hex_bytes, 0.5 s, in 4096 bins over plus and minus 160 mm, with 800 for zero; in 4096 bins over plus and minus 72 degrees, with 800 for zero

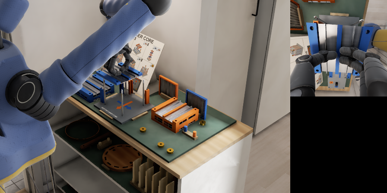R -121 1047 1933, 0 100 0, -75 1 -67, 4, tips 0 -15 159, 15 12 160, -15 12 161. Camera 1247, 0 52 85, 100 0 0

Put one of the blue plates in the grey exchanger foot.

9187E98587F58097F1FFF800800800800800800800800800
